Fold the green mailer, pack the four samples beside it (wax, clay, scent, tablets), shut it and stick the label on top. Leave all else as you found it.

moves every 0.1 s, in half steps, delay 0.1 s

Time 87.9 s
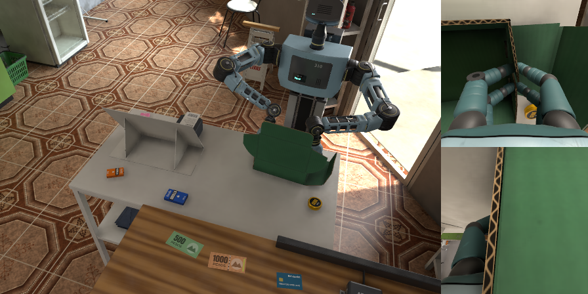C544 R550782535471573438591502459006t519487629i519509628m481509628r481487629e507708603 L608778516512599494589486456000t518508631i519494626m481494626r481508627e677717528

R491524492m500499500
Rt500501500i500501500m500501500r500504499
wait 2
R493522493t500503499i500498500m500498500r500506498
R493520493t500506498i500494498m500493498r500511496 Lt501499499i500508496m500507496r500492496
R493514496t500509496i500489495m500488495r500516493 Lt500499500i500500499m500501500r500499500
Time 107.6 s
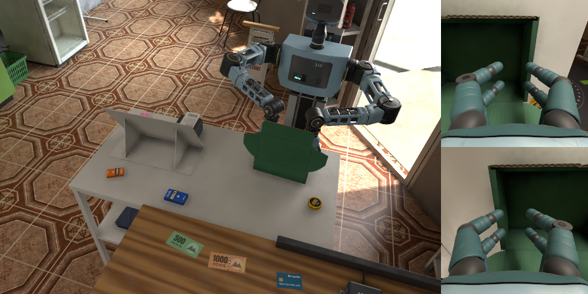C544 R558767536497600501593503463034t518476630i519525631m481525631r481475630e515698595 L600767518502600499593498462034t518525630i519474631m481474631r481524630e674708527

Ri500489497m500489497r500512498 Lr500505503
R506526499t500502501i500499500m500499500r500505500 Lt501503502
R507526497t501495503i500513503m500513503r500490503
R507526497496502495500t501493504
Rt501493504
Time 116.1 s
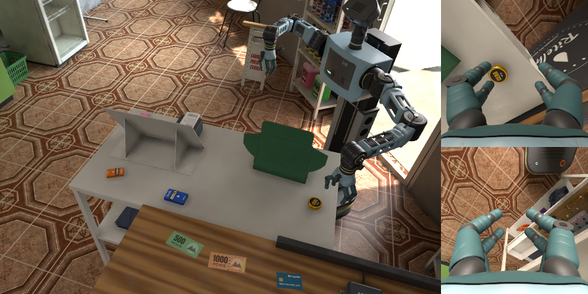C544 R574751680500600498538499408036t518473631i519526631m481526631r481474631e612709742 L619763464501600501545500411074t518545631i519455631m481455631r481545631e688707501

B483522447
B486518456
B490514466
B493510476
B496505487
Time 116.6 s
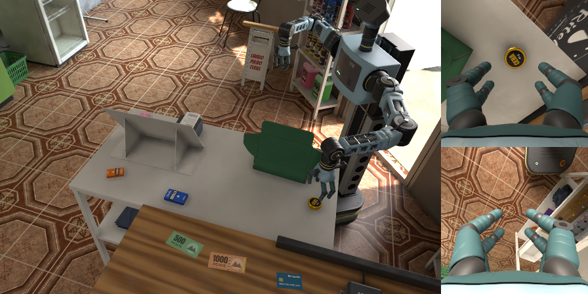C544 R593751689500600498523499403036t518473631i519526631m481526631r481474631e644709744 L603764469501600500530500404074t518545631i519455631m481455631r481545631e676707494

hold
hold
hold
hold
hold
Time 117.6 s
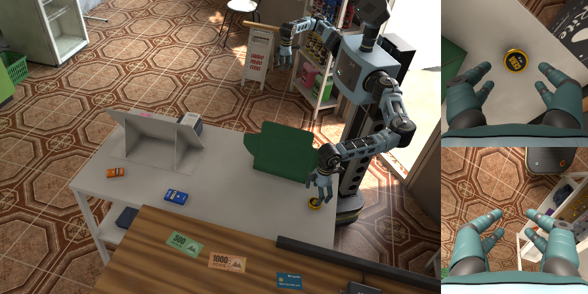C544 R595751690500600498521499402036t518473631i519526631m481526631r481474631e648709744 L604773469500600500529500404074t518545631i519455631m481455631r481545631e676708493

L504566501
L502554501
L502546501
L502530501
hold
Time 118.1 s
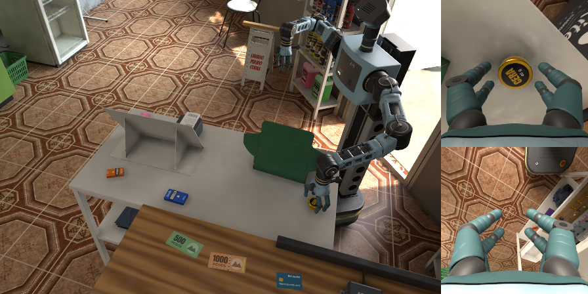C544 R595751690500600498521499402036t518473631i519526631m481526631r481474631e648709744 L604785469500600500529500404074t518545631i519455631m481455631r481545631e674711493

hold
L503500502
hold
hold
Lt500494500i500505500m500505500r500495500
hold
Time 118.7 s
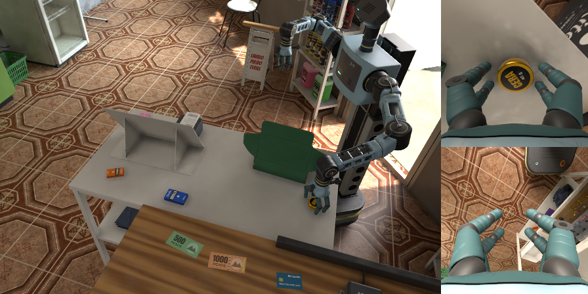C544 R595751690500600498521499402036t518473631i519526631m481526631r481474631e648709744 L604787469500600500529500404074t518545631i519455631m481455631r481545631e674712493

Li500505500r500495500
Lt500495500i500505500m500505500r500495500
Lt500495500i500505500m500505500r500495500
Lt500495500i500505500m500505500r500495500
Lt500495500i500505500m500505500r500495500
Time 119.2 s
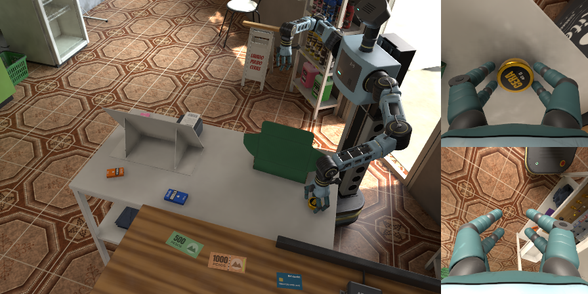C544 R595751690500600499521499402036t518473631i519526631m481526631r481474631e648709744 L604787469500600500529500404058t518536631i519463631m481462631r481538631e674712493

Lt500495500i500505500m500505500r500495500
Lt500495500i500505500m500505500r500495500
Lt500495500i500505500m500505500r500495500
Lt500495500i500505500m500505500r500495500
Lt500501500i500500501m500500499r500495500
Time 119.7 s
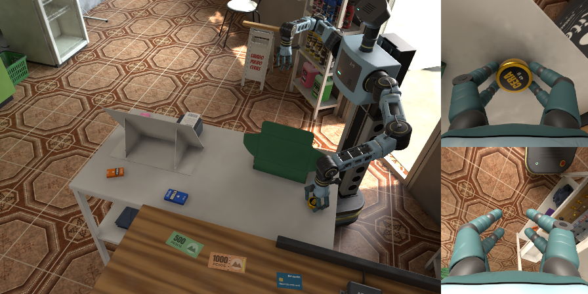C544 R595751690500600499521499402036t518473631i519526631m481526631r481474631e648709744 L604787469500600500529500404046t518530631i519468631m481468631r481532631e674712493

Lt500499500i500502500m500503500r500498500
Lt500495499i500508499m500508499r500494499
Lt500491498i500514497m500514497r500488497
Lt500490498i500515497m500515497r500486497
Lt500491498r500486497
Li500513497
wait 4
L502496501
hold
hold
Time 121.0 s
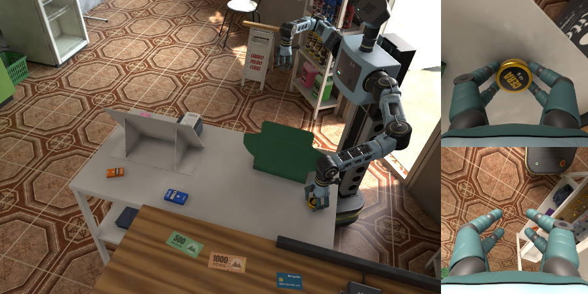C544 R595751690500600499521499402036t518473631i519526631m481526631r481474631e648709744 L604787469500600500529500404043t519529631i519470631m481469631r481529631e674712493

L512466501
L531434501500496500500
L565408507500488500500
L603402516500480500500
L631406528500472500500
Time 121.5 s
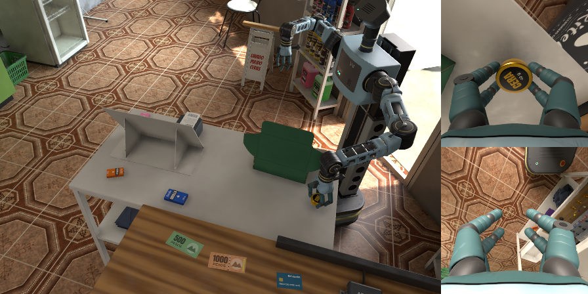C544 R595751690500600499521499402036t518473631i519526631m481526631r481474631e648709744 L608779469500600500531500405043t519529631i519470631m481469631r481529631e680709493

L641414542502464501500
L623432578503450499500e631480528
L592448615503436499500e603492530
L544464643503432499500
L499476651503432499500
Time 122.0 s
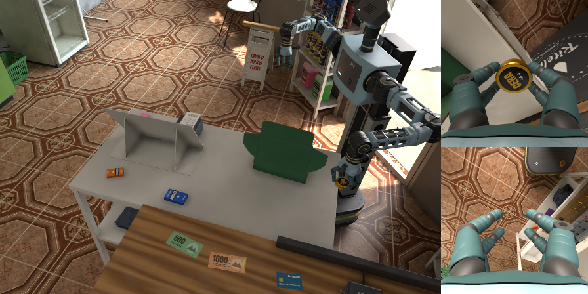C544 R595751690500600499521499402036t518473631i519526631m481526631r481474631e648709744 L632763480499600499556500417043t519529631i519470631m481469631r481529631e707704496

L456486648504438498500
L421492642504444498500
L392496625504454498500
L370498608503464499500
L353500589502474501500
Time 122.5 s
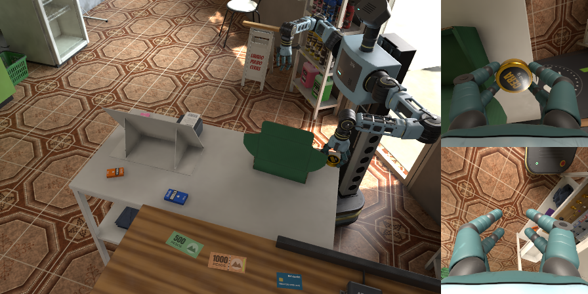C544 R595751690500600499521499402036t518473631i519526631m481526631r481474631e648709744 L624759508500600499585500448043t519529631i519470631m481469631r481529631e699705494

L347504578502480501500e324514507
L359522567502484501500e347512520
L382544553501488503500
L423578535
L461602519
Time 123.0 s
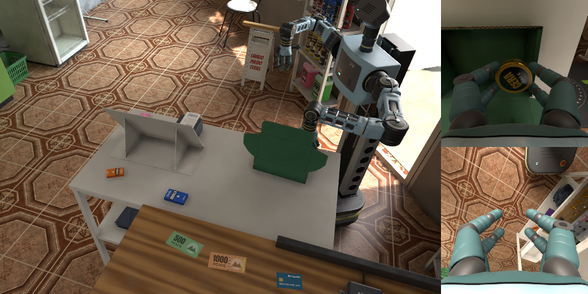C544 R595752690500600499521499402036t518473631i519526631m481526631r481474631e648709744 L595762523501600500592499462043t519529631i519470631m481469631r481529631e666708495

L488606507
L499594502
L502574501
L502554501
L502532501
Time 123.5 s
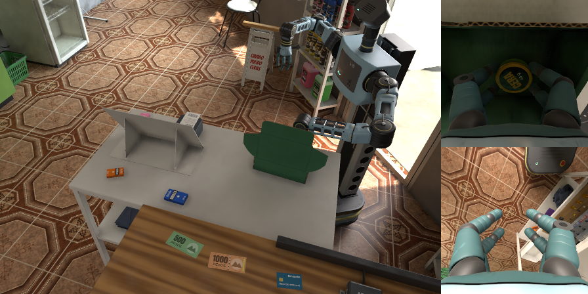C544 R595751690500600498521499402036t518473631i519526631m481526631r481474631e648710744 L590781525500600500593500463043t519529631i519470631m481469631r481529631e660714497

hold
hold
hold
hold
R504506551t500488499i500512500m500512500r500488500 Lt500496500i500507499m500507499r500493499
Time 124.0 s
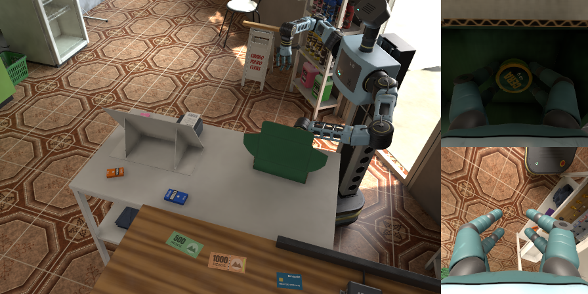C544 R595751690500600498521499402036t518473631i519526631m481526631r481474631e648710744 L590785525500600500593500463043t519529631i519470631m481469631r481529631e660715497

R505512600t500486499i500514500m500514500r500486500 Lt500499500i500499500m500499500r500499500
R508518643t500489500 Lt500502500i500498500m500498500r500502500
R511520659t500495500i500507500e595536494 L503490502t500504500i500496500m500496500r500504500
R510520664e579528490 L502460501t500511500i500490500m500490500r500511500
R510520661e566510491 L500426500t500514500i500487500m500487500r500514500
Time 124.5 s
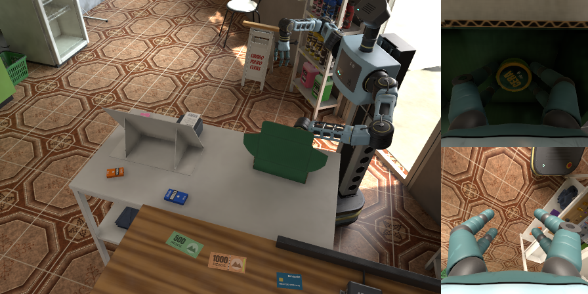C544 R595754712500600497521498402063t518460631i519539631m481539631r481461631e662714745 L590785525500600500593500463049t519532631i519467631m481466631r481532631e660715497

R508520660504502501500 L501394498t500510500i500490500m500491500r500511500
R510520661 L506382499500502500500i500495500r500506500
R509520663 L526388498500514500500
R510520664 L548406496500530500500
R509518663504500501500e491492503 L575430495500550500500
